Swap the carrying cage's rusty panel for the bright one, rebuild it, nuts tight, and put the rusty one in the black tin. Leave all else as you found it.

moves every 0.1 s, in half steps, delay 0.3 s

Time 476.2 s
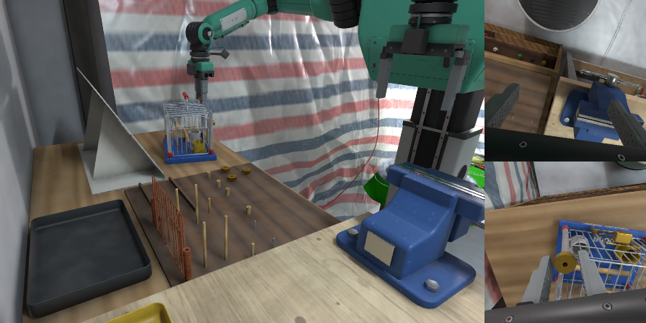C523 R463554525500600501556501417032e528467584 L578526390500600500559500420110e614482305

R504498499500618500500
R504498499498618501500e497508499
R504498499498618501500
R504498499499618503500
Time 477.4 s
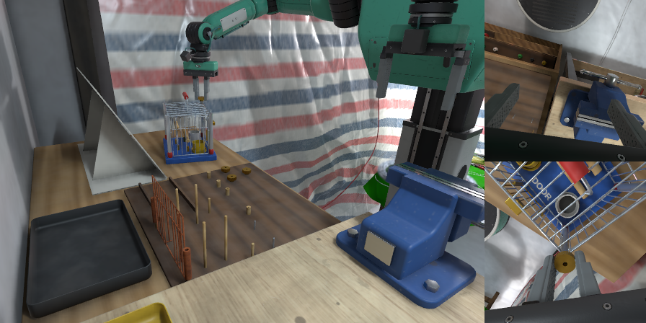C523 R464554525500600501406499533024e528467584 L578526390500600500559500420110e614482304

R501498497501616502500
R499498498501618502500e498510501
R499498498499620503500
R500498500501620502500
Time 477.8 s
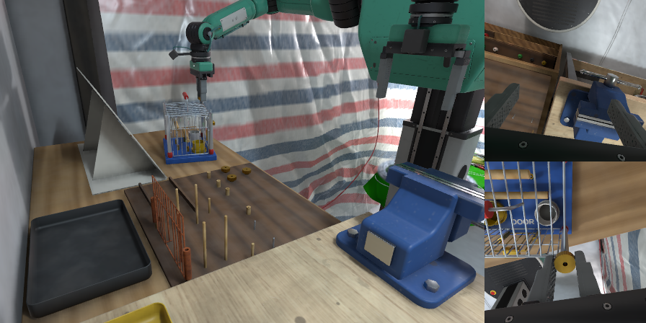C523 R464554525500600501467499594024e528466584 L578526390500600500559500420110e614482304

R502498499501618502500
R502498499501618502500
R502498499500620500500
R502498499498618501500
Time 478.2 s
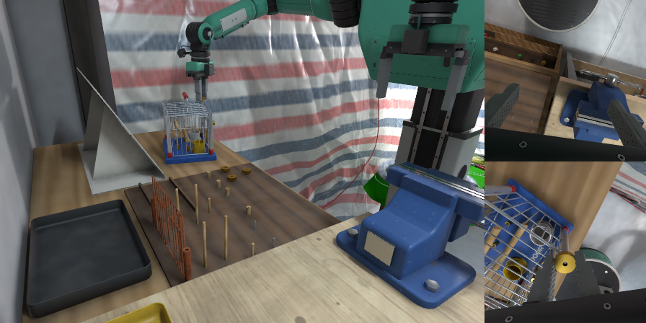C523 R463554524500600501553499585024e528467584 L578526390500600500559500420110e614482304

R503498501499620503500e500506500
R503498501501618502500
R504498501500610500500
R504498501500568500500
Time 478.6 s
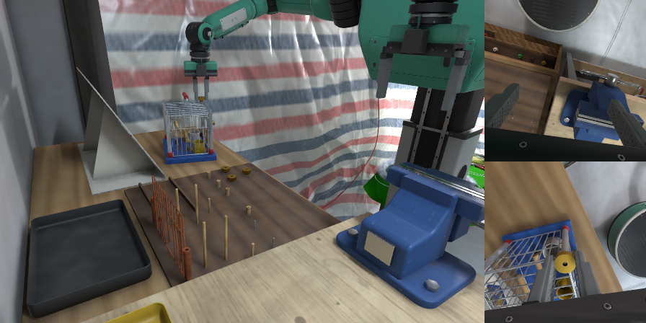C523 R463554524500600501599500511024e527466584 L578526390500600500559500420110e614482304

hold
R504498501500504500500
hold
R504498501500492500510
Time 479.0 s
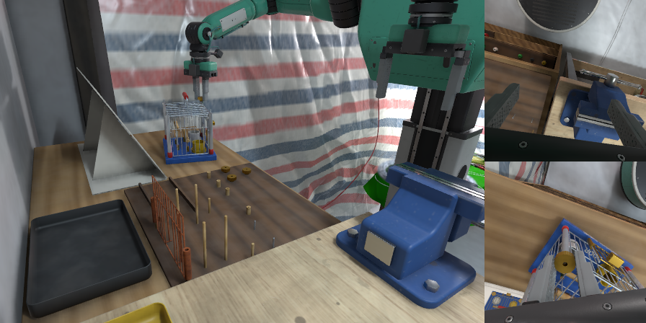C523 R463554524500600501586501449024e528467584 L578526390500600500559500420110e614482305

R504498501500450500508
R504498501500404500500
R504496499500384500500
R502496499500384500500e501508502
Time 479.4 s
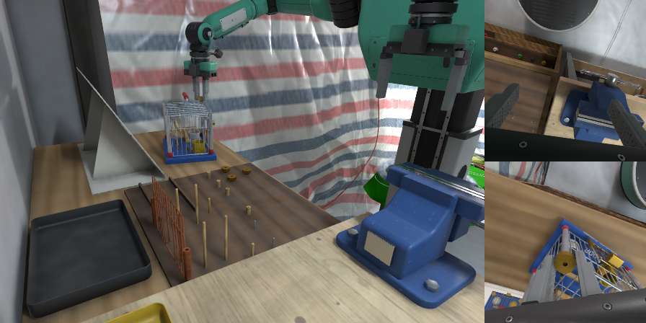C523 R463554524500600501589501455034e528467584 L578526390500600500559500420110e614482305

R502498499500382500500
R502498499500380500500
R502498499500380500500
R502496499501382502500
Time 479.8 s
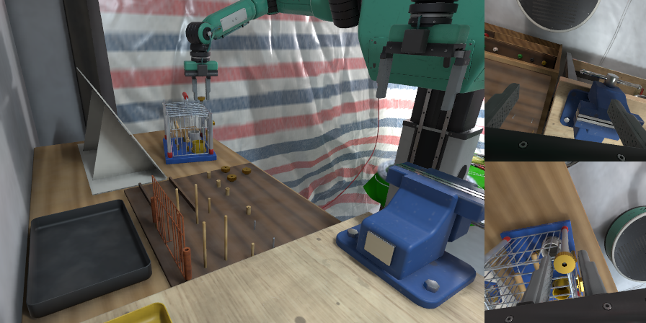C523 R463554525500600501593500537032e528467584 L578526390500600500559500420110e614482305

R504498501501382502500
R504498501500382500500
R502496499500380500500e497506499
R502498499500382500500
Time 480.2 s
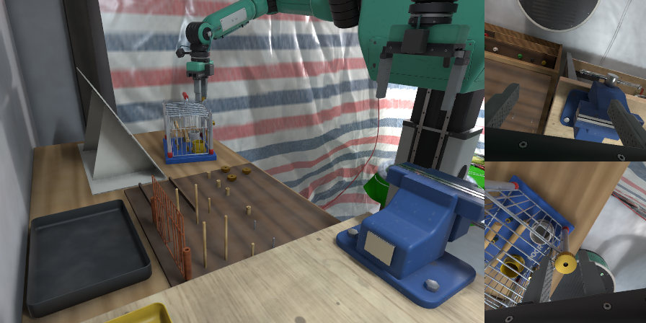C523 R463554525499600501528499596032e528467584 L578526390500600500559500420110e614482305

R502498499500382500500
R504498499502382499500
R504496499500384500500
R504498501500382500500e497506499
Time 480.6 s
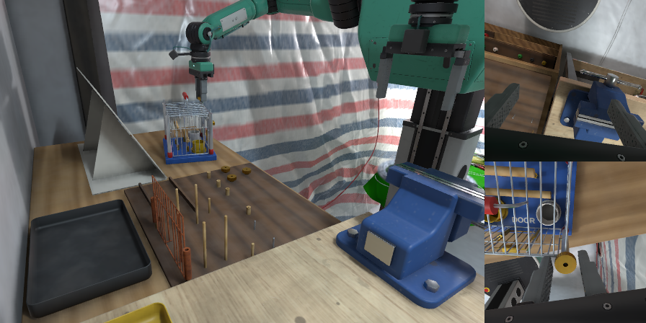C523 R463554525499600501442499581032e528467584 L578526390500600500559500420110e614482304

R503498501500382500500
R502496499500380500500
R502498499500382500500
R504498499500382500500
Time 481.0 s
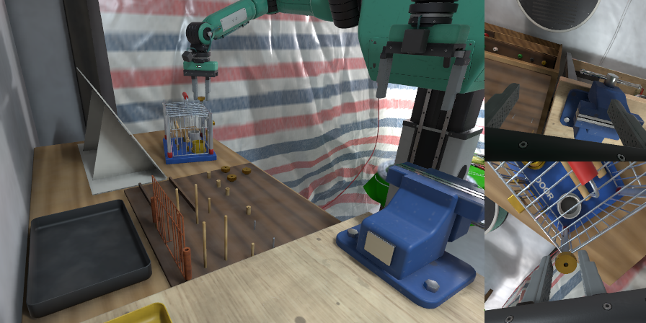C523 R463554524499600501400499506032e528467584 L578526390500600500559500420110e614482305

R504496499500384500500e497506499
R503496501502380499500
R502498499502382499500
R504500501500382500500
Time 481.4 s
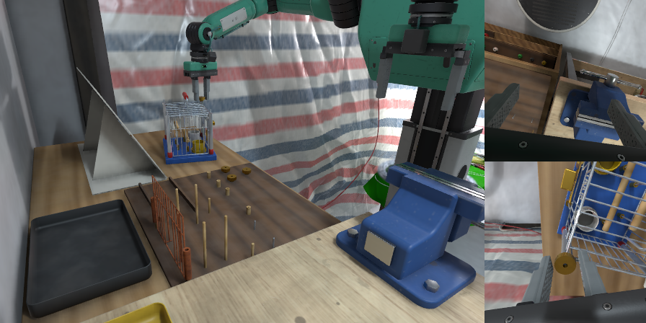C523 R463554524499600500433500425032e528466584 L578526390500600500559500420110e614482305

R502498499500382500500
R502496499500390500500
R502498499500432500500e498510501
hold
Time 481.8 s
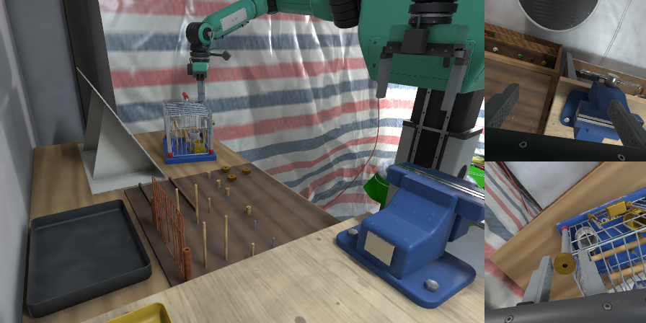C523 R463554525499600501517501401032e528466584 L578526390500600500559500420110e614482305

R502496499500496500500
R504498501
hold
hold
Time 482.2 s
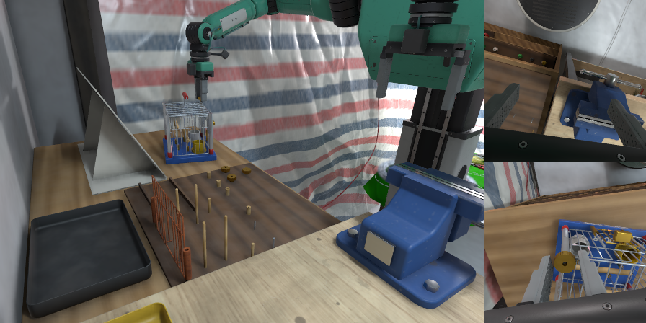C523 R463554525499600500555501417032e528467584 L578526390500600500559500420110e614482305

hold
R504498501501550502484
R504498499501600502500
R504498499500618500500
R504498499500620500500
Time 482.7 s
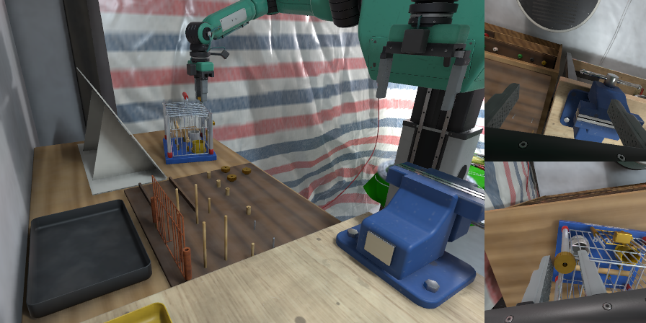C523 R463554525500600501552501415028e528467584 L578526390500600500559500420110e614482305

R504498499500618500500
R504498499498620501500
R504498499498620501500e500504500
R504498499498618501500
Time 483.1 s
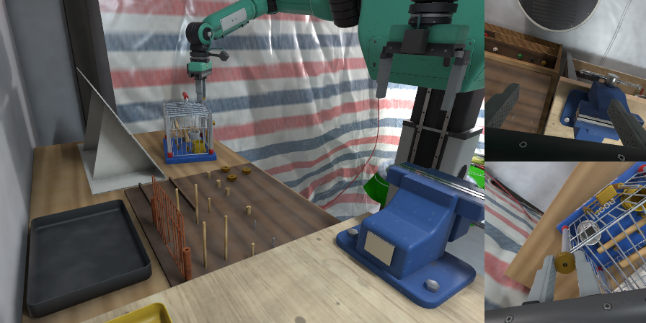C523 R463554525500600501467501406024e527467584 L578526390500600500559500420110e614482304

R504498499501618502500
R504498499501620502500
R504498499499618503500e497506499
R504498499499620503500
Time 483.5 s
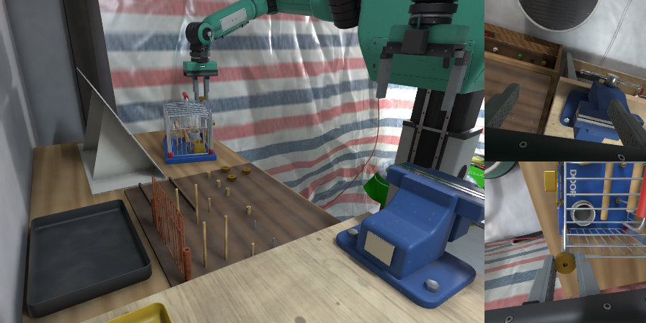C523 R463554525500600501405500467024e528467584 L578526390500600500559500420110e614482304

R504498499499618503500
R504498499498620501500
R504498499500620500500
R504498499500618500500e495508498
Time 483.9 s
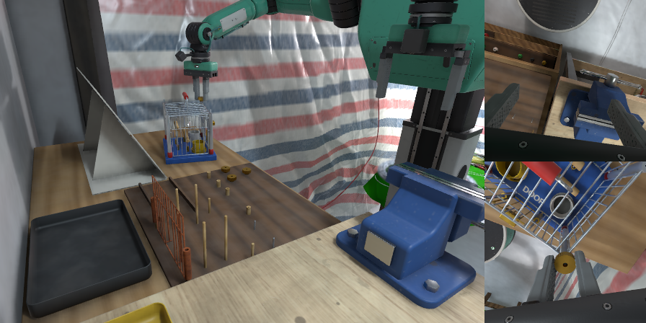C523 R463554525500600501415499553024e528467584 L578526390500600500559500420110e614482304

R502498499500618500500
R502498499501618502500
R502498499501620502500
R502498499500618500500
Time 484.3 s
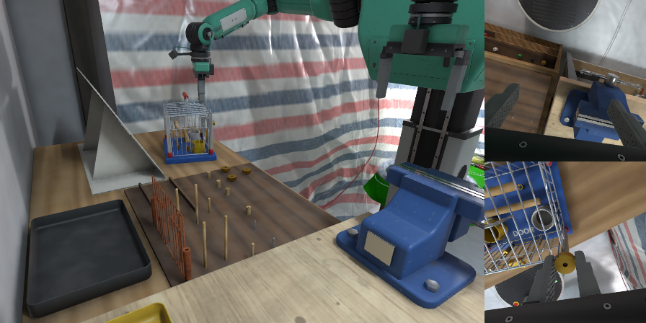C523 R463554525500600501489499599024e528467584 L578526390500600500559500420110e614482304

R504498499498618501500e500506500
R504498499499620503500
R504498499500618500500
R504498499500618500500
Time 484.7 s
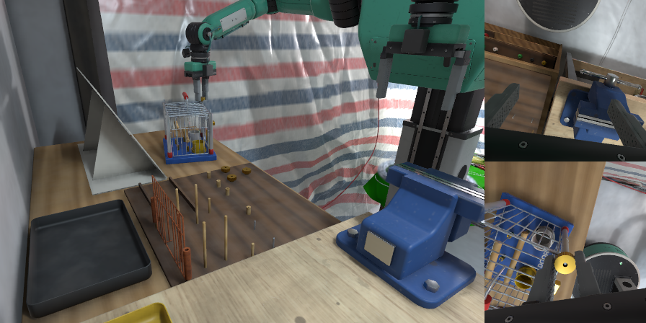C523 R463554525500600501571500571024e527467584 L578526390500600500559500420110e614482304

R504496499498620501500
R502496499498608501500
R502496499500568500500e498508501
R504496499500524500500
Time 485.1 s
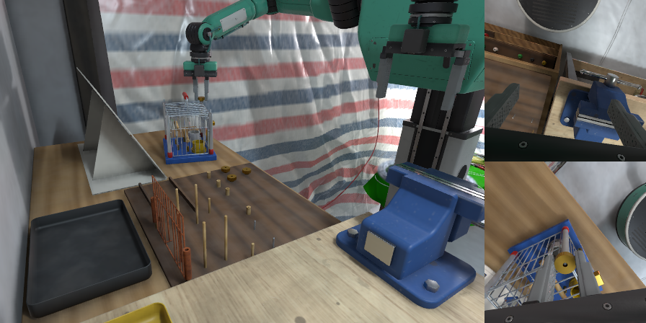C523 R463554525500600501599501488024e527467584 L578526390500600500559500420110e614482305

hold
hold
hold
hold
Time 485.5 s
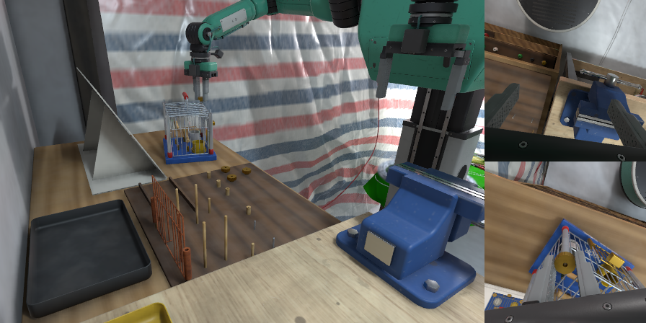C523 R463554525500600501586501449024e528467584 L578526390500600500559500420110e614482304

R504496499500452500510
R502496499500402500508
R502496499500382500500
R503498501500380500500
R503500501500382500500
R503498501501382502500e500504500
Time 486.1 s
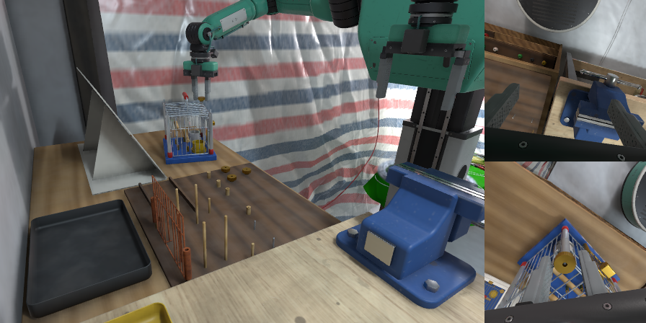C523 R463554524500600501599500483032e528467584 L578526390500600500559500420110e614482304

R504496499501382502500
R504496499500382500500
R504498499502382499500
R502498499500382500500
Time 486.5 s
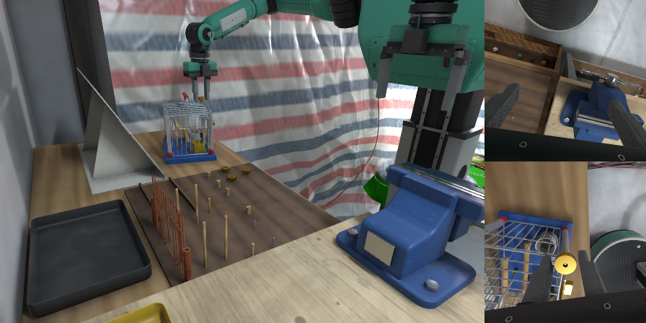C523 R463554525499600501575500567032e528467584 L578526390500600500559500420110e614482304

R502498499500380500500e501506502
R503498501500384500500
R504496501500382500500
R504498501500384500500
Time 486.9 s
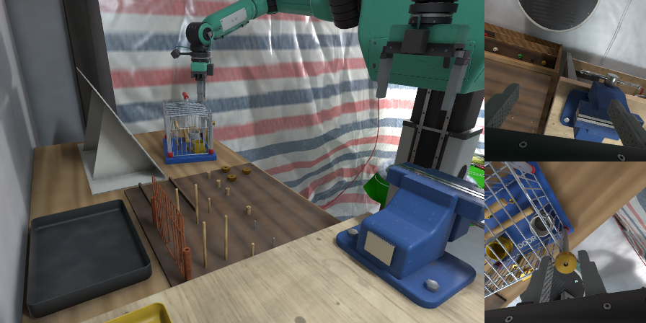C523 R463554524500600501494499600032e527466584 L578526390500600500559500420110e614482305

R502498499500380500500
R502498499500382500500
R502498499500382500500e495508498
R502496499500382500500
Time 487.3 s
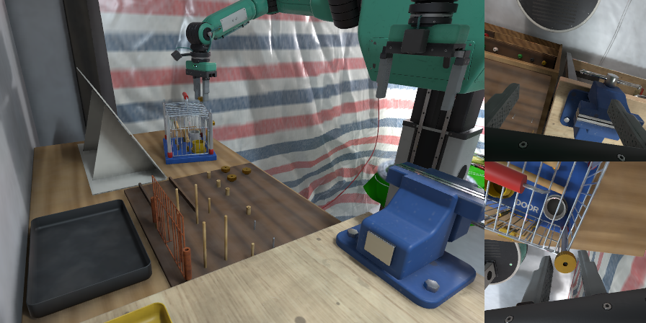C523 R464554525500600501419499558032e528466584 L578526390500600500559500420110e614482305

R502496499500382500500
R504498501502382499500
R504498499500380500500
R504498499500380500500
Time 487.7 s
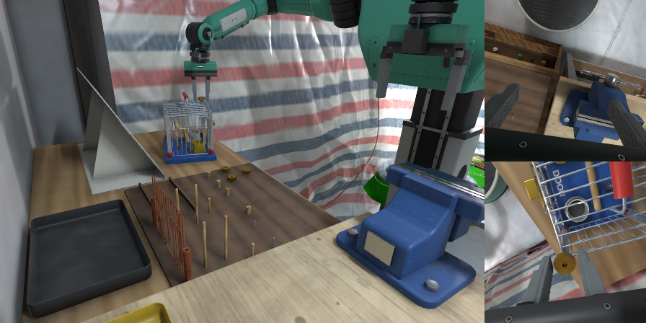C523 R463554524499600500404500472032e528467584 L578526390500600500559500420110e614482305

R503498501500382500500e501508502
R503496501500384500500
R502496499500382500500
R504498499502392499500
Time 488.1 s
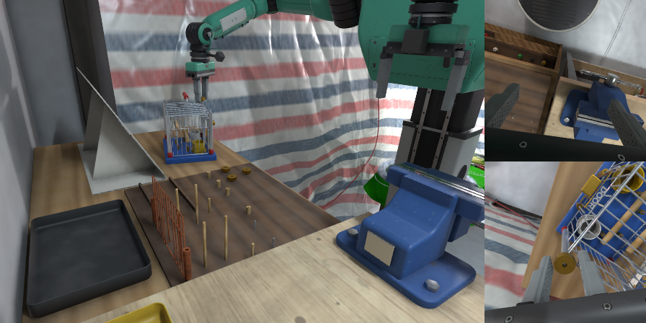C523 R463554524500600501463500407032e527466584 L578526390500600500559500420110e614482305

R504498499500432500500
R502498499500476500500
hold
hold
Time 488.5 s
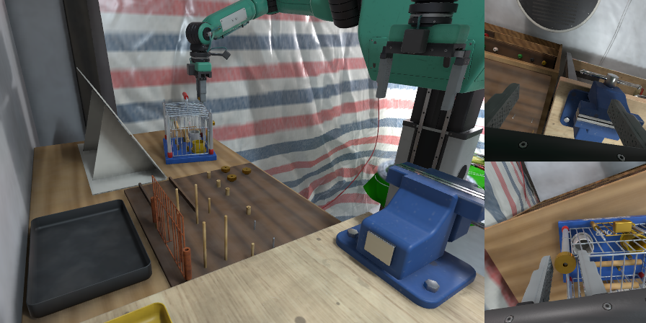C523 R463554525500600501546501411032e527467584 L578526390500600500559500420110e614482305

R504496499501550502484
R504496499501600502500
R504498501498616501500
R502498499498618501500e501508502
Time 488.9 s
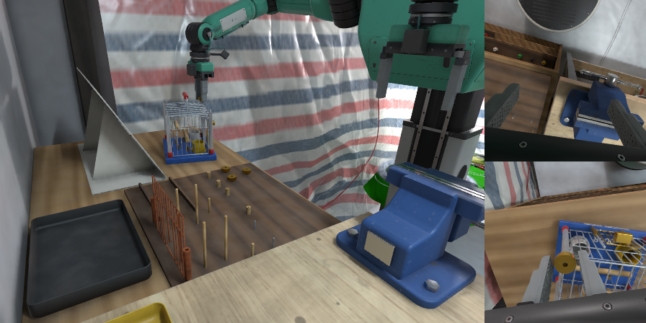C523 R463554525500600501555501417032e527467584 L578526390500600500559500420110e614482305

R502498499500620500500
R502498499500618500490
R502498499500618500500
R502498499500620500500
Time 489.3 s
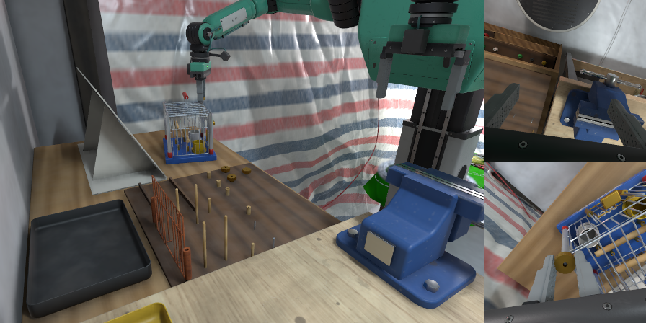C523 R463554525499600501477501403024e528467584 L578526390500600500559500420110e614482304

R502498499501618502500
R502498499501618502500
R502498499499620503500e500504500
R502498499499620503500
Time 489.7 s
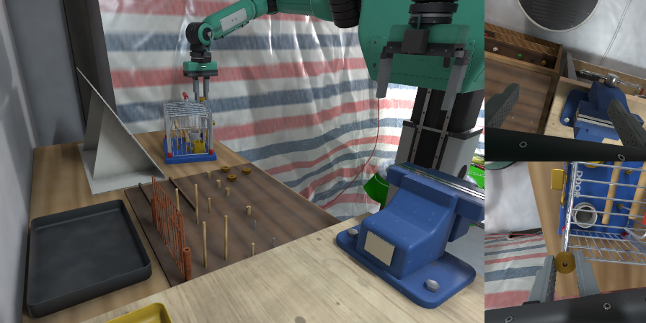C523 R463554525500600501410500457023e527467584 L578526390500600500559500420110e614482305

R502498499499618503500
R502498499501618502500
R502498499501618502500e498508501
R502498499501618502500
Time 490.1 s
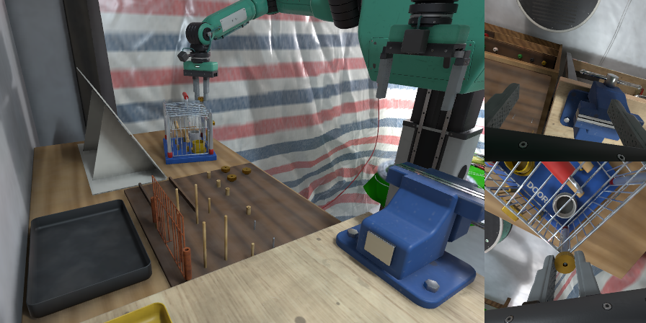C523 R463554525500600501410499544023e527467584 L578526390500600500559500420110e614482305

R502498499501618502500
R502498499501620502500
R502498499501618502500
R502498499501618502500
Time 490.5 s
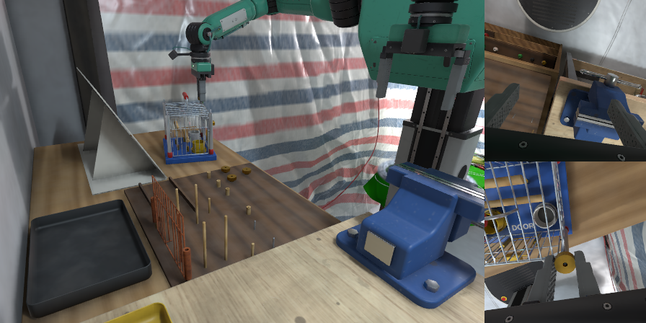C523 R463554525500600501478499597023e528467584 L578526390500600500559500420110e614482305

R502498499500618500500
R502498499500618500500e501506502
R502498499501618502500
R502498499501618502500
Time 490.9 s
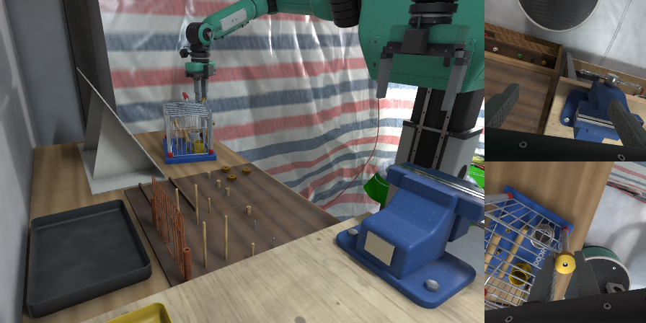C523 R463554525499600501563500578023e527467584 L578526390500600500559500420110e614482305

R504498499499618503500
R504498499499610503500
R504498501498570501500
R504498501500524500500
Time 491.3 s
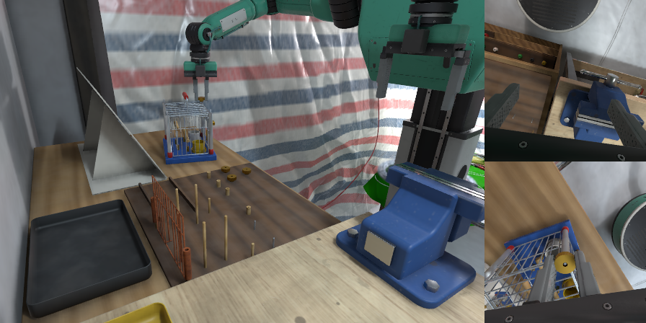C523 R463554524500600501600500500023e527467584 L578526390500600500559500420110e614482305

R504498501500504500500
hold
R504498499500492500510
R504498499500450500509e498510501
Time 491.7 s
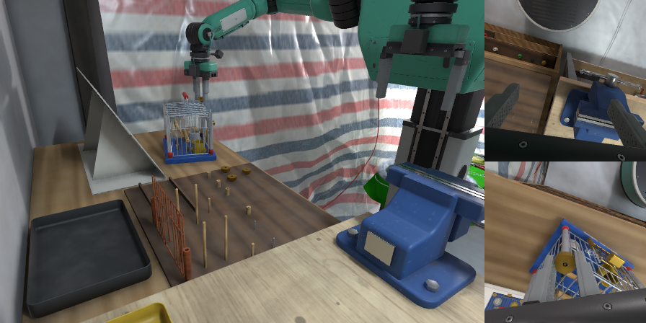C523 R463555524499600501586501449023e527466584 L578526390500600500559500420110e614482304

R502496499500408500500
R502496499500388500500
R504498501500384500500
R503498501500384500500
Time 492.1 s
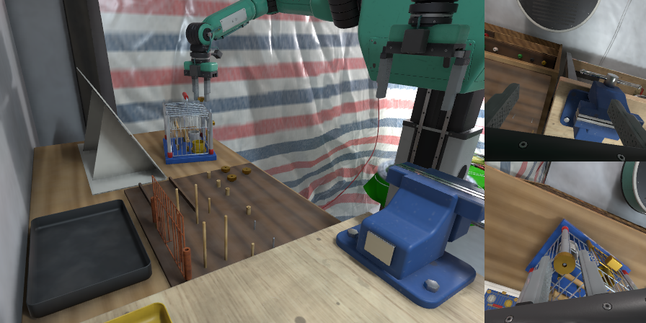C523 R464555524500600501593501463032e528467584 L578526390500600500559500420110e614482305

R502496499501386502500
R502498499501386502500
R504498501502386499500e497506499
R502498499502386499500
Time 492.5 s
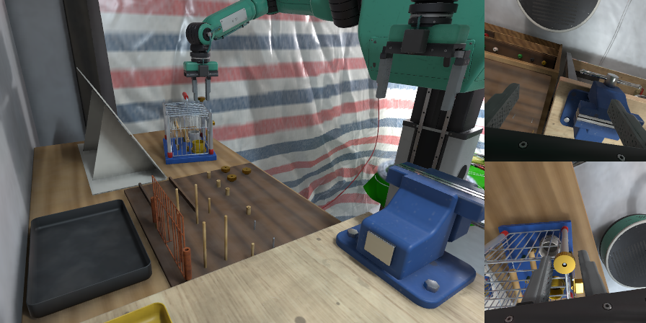C523 R463555525500600500588500547032e528467584 L578526390500600500559500420110e614482304

R502496499500386500500
R502496499500384500500
R504498499500384500500
R504498501500384500500e497504499
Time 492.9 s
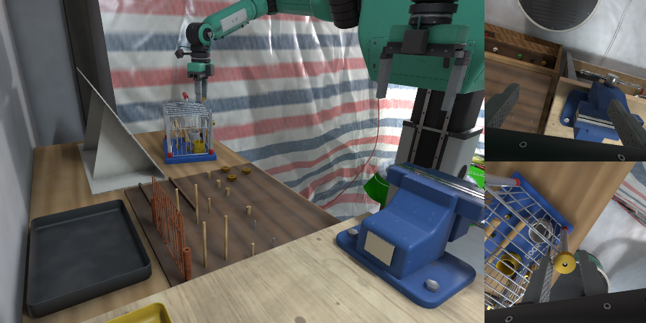C523 R463555525499600501522499598032e527467584 L578526390500600500559500420110e614482304

R503498501500384500500
R502498499500386500500
R504498499500386500500
R502496499500384500500e497504499
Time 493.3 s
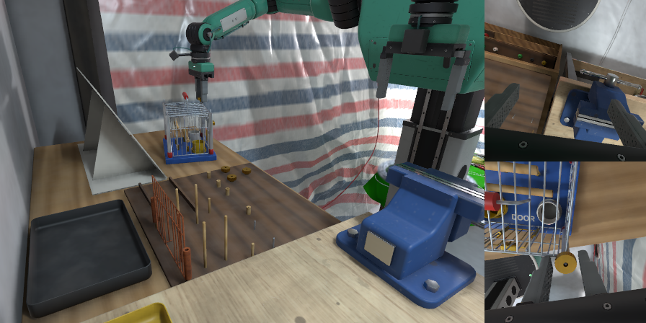C523 R463555525499600501438499579032e528467584 L578526390500600500559500420110e614482305

R502496499500392500500
R502498499500432500500
R504498501
R504498499500496500500
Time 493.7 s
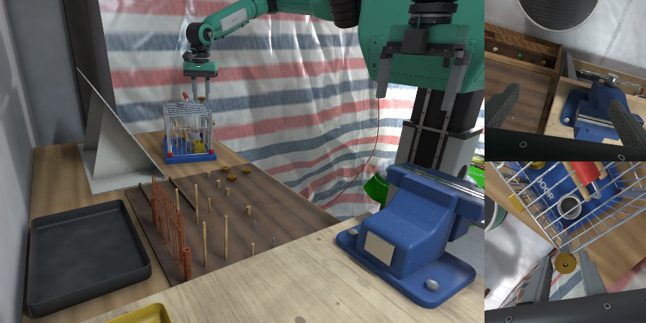C523 R463554525499600501400499504032e528466584 L578526390500600500559500420110e614482305

hold
hold
R503496501500550500483
R503496501500598500500
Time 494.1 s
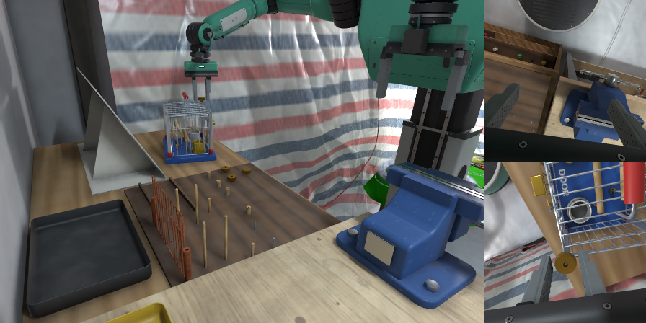C523 R463555524499600500404500474032e528466584 L578526390500600500559500420110e614482305

R503498501501614502500e501508502
R503498501501614502500
R503498501500614500500
R504498501500618500500
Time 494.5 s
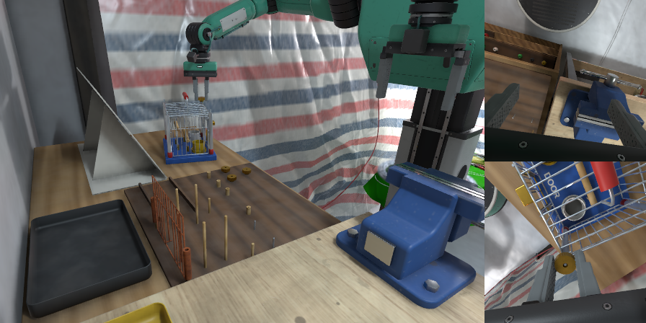C523 R463555524500600500400500510024e527466584 L578526390500600500559500420110e614482305

R504498499500616500500
R504498499500614500500
R504498499500616500500
R504498499500610500500e501504502
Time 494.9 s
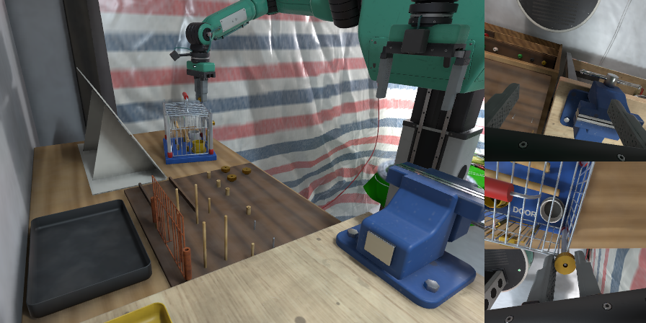C523 R463555524499600501444499583024e528467584 L578526390500600500559500420110e614482305

R502498499501586502500
R502498499501556502500
R504498499500474500500
hold
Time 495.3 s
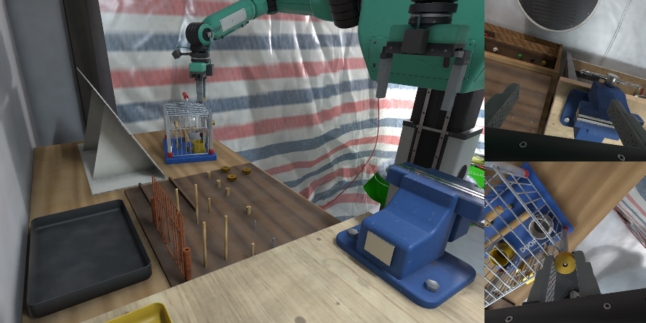C523 R463555525500600501525499597024e527467584 L578526390500600500559500420110e614482305

hold
R502498499
hold
R502498499500498500511
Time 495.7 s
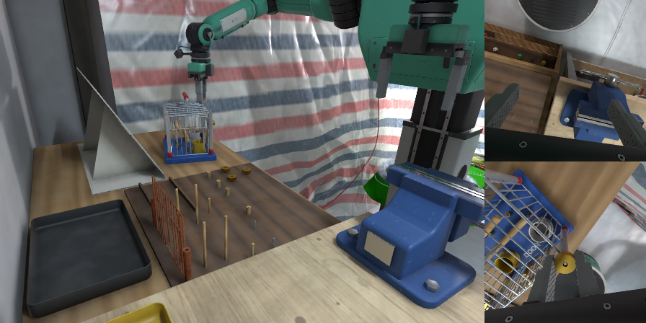C523 R464555525500600501528499596024e527467584 L578526390500600500559500420110e614482305

hold
hold
R503498501500500500500
R504496501
hold
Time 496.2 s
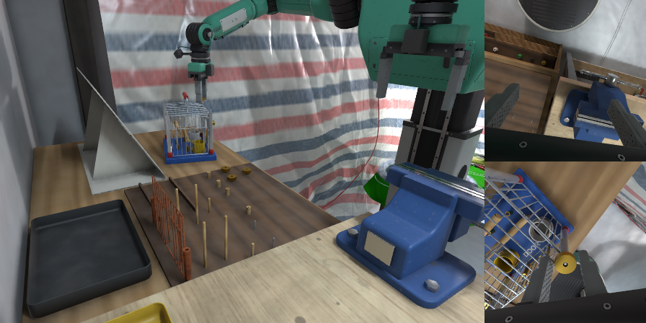C523 R463555524500600501527499596034e527467584 L578526390500600500559500420110e614482304

hold
R502498499
hold
R502486499500494500500
R504466499500484500500
R509456490500474500500
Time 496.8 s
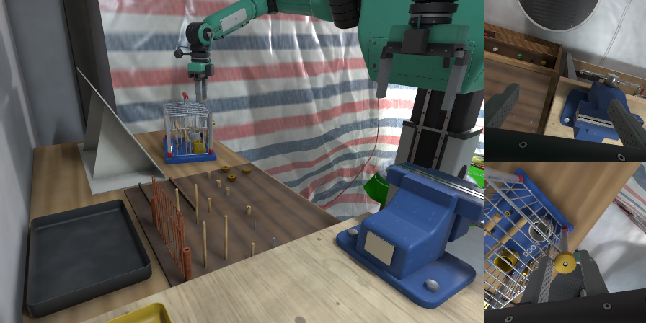C523 R463555524500600501527499596034e527467584 L578526390500600500559500420110e614482304

R517458475500466500500
R528472454500460500503
R541490430500454500500
R549504417500452500500
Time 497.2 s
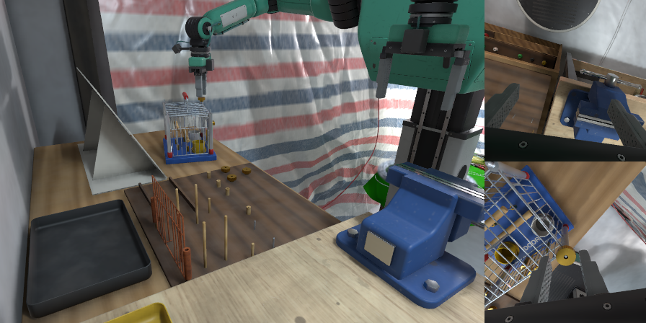C523 R464549524500600501516499599034e529466585 L578526390500600500559500420110e614482304

R551510416500452500500
R552514414497452499500
R552514414497452499500
R550514414500452500500
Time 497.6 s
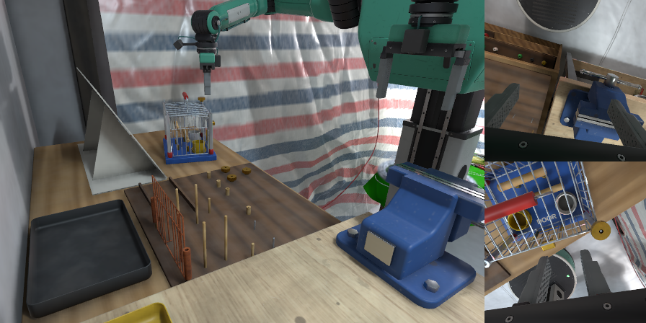C523 R471546510500600501483499598037e525468583 L578526390500600500559500420110e614482305

R550514414500454500500
R552516414499452498500
R552518414497450499500e443548441
R552524414498448501500e443550433
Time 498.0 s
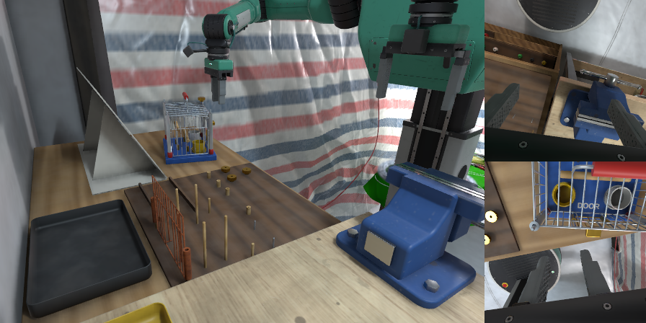C523 R482550491500600501448499585037e515476576 L578526390500600500559500420110e614482305

R550528419500448500500e445552428
R549538421500446500500
R544546425498444501500
R543558434498440501500
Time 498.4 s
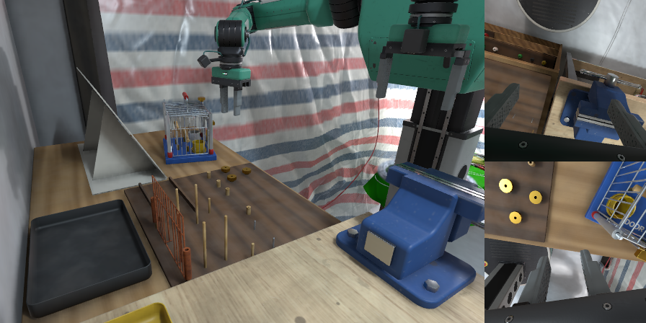C523 R493555472500600500420500560037e502487564 L578526390500600500559500420110e614482305

R533568448498442501500
R522566465498452501500
R513552483500468500500
R507532495500482500500
